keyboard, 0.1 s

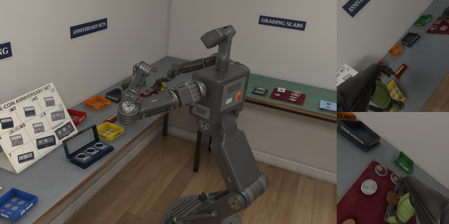R 0 927 2153, -1 100 1, -83 -1 56, 21, tips 17 21 107, 17 71 108, 6 44 70, -10 40 62, -21 40 56. L -151 742 1625, 0 100 0, 73 -1 -69, 77, tips 15 -1 125, 24 -93 125, 6 -93 126, -10 -40 66, -22 -39 60. Base. Camera 944, 3 45 89, 100 -6 0

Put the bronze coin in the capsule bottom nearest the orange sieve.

R> x15 middle 0 0 -2 ring 0 0 -2 little 0 0 -2 L> x1
